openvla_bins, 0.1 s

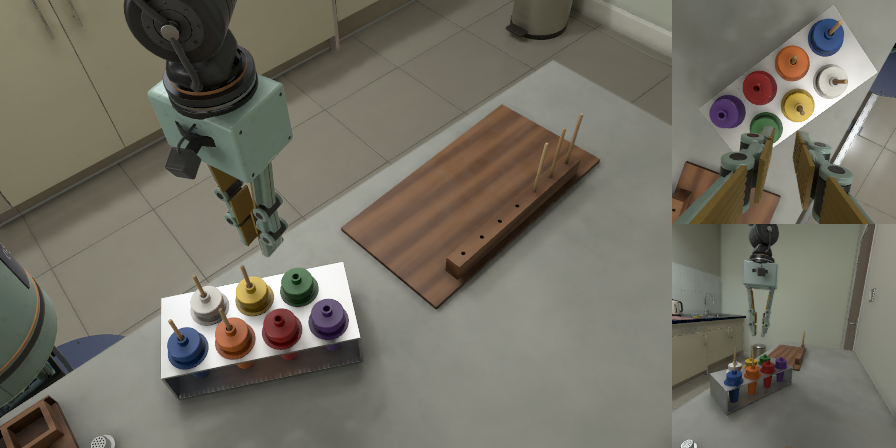R -101 10 774, 9 61 79, -82 -40 40, 24. Base. Camera 1633, -9 -61 -79

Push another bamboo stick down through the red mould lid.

146 121 132 128 128 128 35 128 128 128
